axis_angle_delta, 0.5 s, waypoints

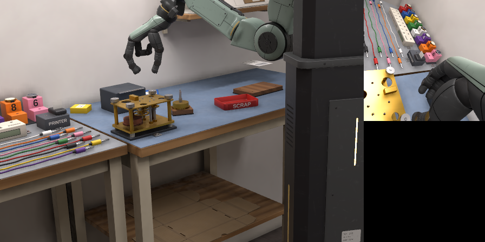R 420 401 178, 0 0 -100, 35 94 0, 38, tips 19 28 149, 30 85 150, 8 85 149, -13 48 80. Base. Camera -1268 537 510, 95 -14 -29, -15 -99 -4

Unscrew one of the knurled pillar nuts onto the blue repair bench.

position: -5.1 1.9 -1.4; rotation: 0.00 0.00 -1.00 24.6; gripper: 3.5; thumb: 0.0 0.3 0.0; index: 0.0 -0.1 0.0; middle: 0.0 -0.1 0.0; ring: 0.0 0.0 0.0
base: 0.0 0.0 0.0
